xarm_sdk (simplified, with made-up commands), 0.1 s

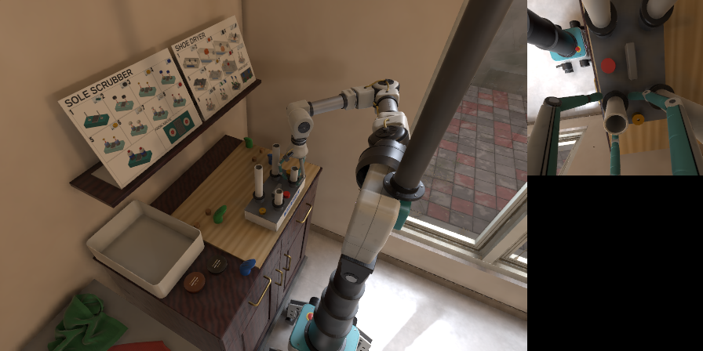R 344 -322 118, 1 1 -100, 76 -65 0, 56, tips 0 -34 198, 30 18 199, -29 17 199. Base. Camera 44 551 1019, 33 -64 -69, -89 -46 0
arm.set_servo_cartesian([344.3, -322.5, 117.5, 179.8, -1.0, 49.8])
arm.set_gripper_position(271)
arm.move_thumb(0.0, -33.9, 198.4)
arm.move_index(30.0, 17.7, 198.9)
arm.move_middle(-29.3, 17.4, 199.1)
base.move(0.0, 0.0, 0.0)

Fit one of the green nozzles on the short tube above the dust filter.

arm.set_servo_cartesian([344.0, -322.3, 131.5, 179.9, -0.9, 49.8])
arm.set_gripper_position(288)
arm.move_thumb(0.0, -35.7, 198.9)
arm.move_index(30.5, 18.1, 198.9)
arm.move_middle(-30.7, 18.1, 199.1)
base.move(-0.1, 0.0, 0.0)
